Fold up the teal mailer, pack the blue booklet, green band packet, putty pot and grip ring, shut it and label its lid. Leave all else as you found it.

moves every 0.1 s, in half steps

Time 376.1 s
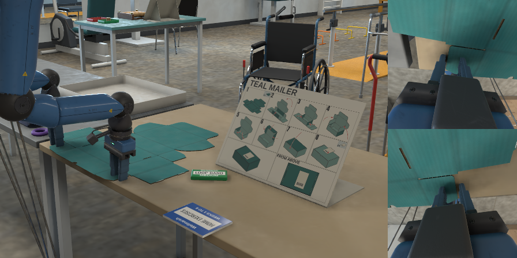C518 R444661612492599508568511428031e392586553 L380661682508599492567489427030e319586632

R492498510502500502500 L510498490498500498500
R496492506 L506492494496500498500
R496480506506500504500 L506482494494500496500
R494470508508500506500 L508472494494500494500
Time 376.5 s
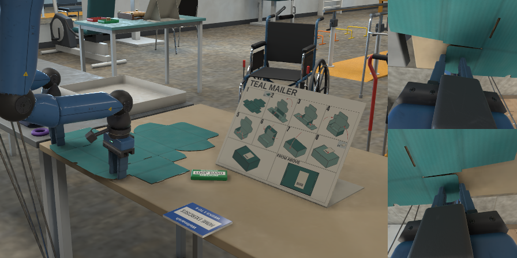C518 R443660613492599509568512428032e392586553 L381660681508599491567488427031e318586632

R490466510508500508500 L508466490492500492500
R488464514508500508500 L512462486490500492500
R484466516508500508500 L514464482492500492500
R486472516 L514472484494500494500
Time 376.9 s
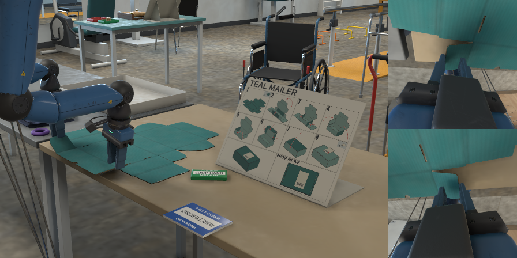C518 R441652615488598513567518428031e391586552 L382652679513598487567482428030e318586631

R500496500506500504500 L500498500
R516522482 L484522518
R522540474500500502500 L478540526
R520548478498498498500 L480548522502500502500
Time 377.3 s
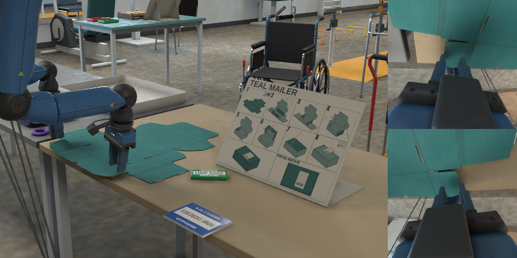C518 R444655612486598515567521428030e390586554 L380655681514598485567480428029e320586631

R512538488 L488538512
R504524498498500498500 L498524502
R496512504 L504512494
R490504508 L508504490
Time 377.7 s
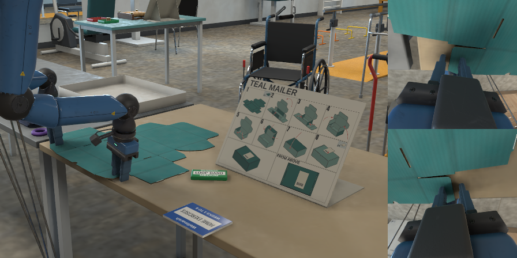C518 R445661611487598514567519429030e391586555 L379661683513598487567482428029e320586631

R488502512 L510504488
R488500514502500502500 L512500486498500498500
R492488510506500506500 L510490488492500494500
R494474510512500512500 L510476492486500488500
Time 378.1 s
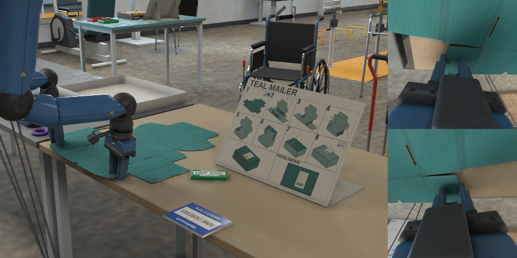C518 R443660613486598515567520429031e391586554 L381660680514598485567480428030e320586631

R492466510518500516500 L510464490482500484500
R488462514522500518500 L512462486480502482500
R480464520520500518500 L518464478480502482500
R476466526516500516500 L524466474482500484500
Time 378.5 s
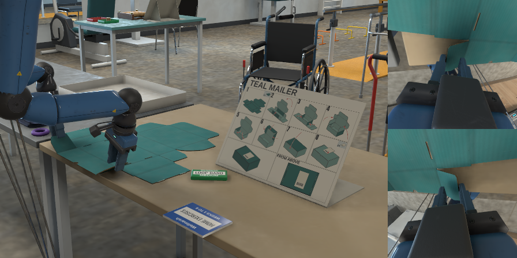C518 R440652616475593528563538432030e390586556 L383652678525593472563463432029e321586630

R470468534514500514500 L532468466486500486500
R462472542512500512500 L538470458488500488500
R458478546510500508500 L542478454490500492500
R456488546506500506500 L545488452494500494500
